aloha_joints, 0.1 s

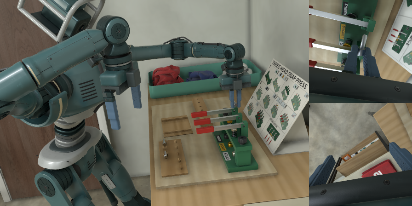R joints 129 57 -100 108 -62 105 -127, 384 -260 410, 0 0 -100, 0 100 0, 110. L joints 83 42 -79 75 84 -94 -34, 555 280 204, 0 -1 -100, 91 40 -1, 13. Torso joints 423. Base. Camera 763 -889 735, -40 83 -39, 92 38 -12
[1.445, 0.740, -1.379, 1.312, 1.464, -1.644, -0.596, 0.12, 2.253, 0.996, -1.747, 1.887, -1.091, 1.833, -2.219, 1.00, 0.423, 0.000, 0.000, 0.000]

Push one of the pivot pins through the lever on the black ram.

[1.425, 0.738, -1.383, 1.305, 1.451, -1.617, -0.602, 0.09, 2.252, 0.997, -1.747, 1.888, -1.091, 1.832, -2.219, 1.00, 0.423, 0.000, 0.000, 0.000]
